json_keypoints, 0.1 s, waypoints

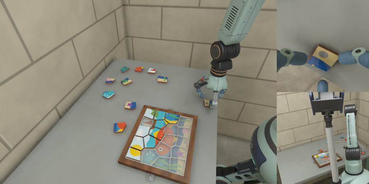R 230 -181 28, 1 -2 -100, 15 -99 2, 52, tips 0 -34 134, 30 17 135, -29 17 135. Base. Camera 315 467 580, 29 -71 -64, -94 -33 -5
{"arm": {"points": [229.1, -178.5, 148.0, 224.2, -145.9, 27.1, 235.3, -216.7, 28.9], "thumb": [0.0, -33.7, 134.4], "index": [29.9, 16.6, 135.0], "middle": [-29.3, 16.5, 135.0]}, "base": [0.0, 0.0, 0.000]}

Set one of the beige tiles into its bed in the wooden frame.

{"arm": {"points": [230.9, -177.2, 129.1, 226.9, -144.7, 8.2, 236.2, -215.4, 10.0], "thumb": [0.0, -34.2, 135.1], "index": [29.6, 16.5, 134.9], "middle": [-29.0, 16.5, 134.9]}, "base": [0.1, 0.3, 0.000]}
